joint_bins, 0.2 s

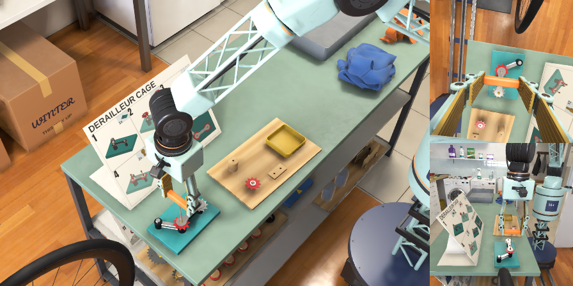R joints 33 51 82 -1 48 -34, 786 -492 183, -2 0 -100, 3 -100 0, 78. Torso joints 224. Camera 1329 123 1385, -48 -43 -77, -68 74 1

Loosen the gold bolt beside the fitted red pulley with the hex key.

128 128 128 127 128 126 87 128
